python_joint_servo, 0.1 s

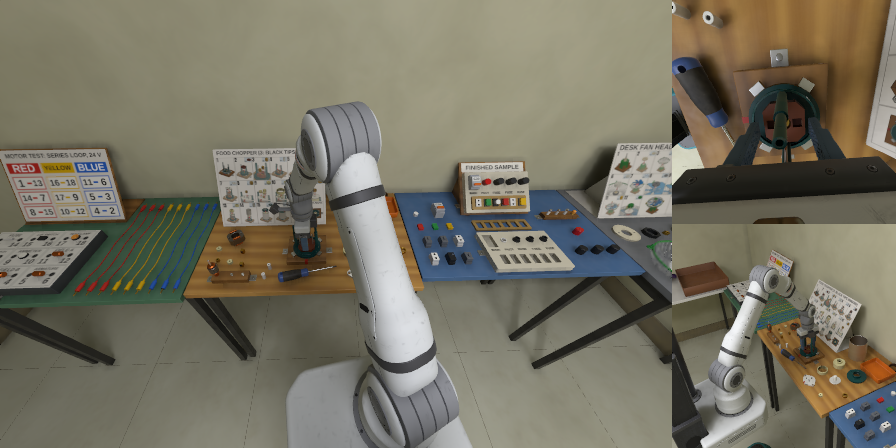R joints -13 36 105 0 40 -67, 577 120 64, 0 0 -100, 99 -17 0, 59. Torso joints 477. Base. Camera 4 133 710, 69 -15 -71, -21 -98 0
arm.servo_j([-0.228, 0.627, 1.824, -0.001, 0.690, -1.171])
arm.gripper.move(0.059)
torso.move(0.477)
base.move(0.000, 0.000, 0.000)

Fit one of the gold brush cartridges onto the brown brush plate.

arm.servo_j([-0.227, 0.575, 1.812, -0.001, 0.752, -1.173])
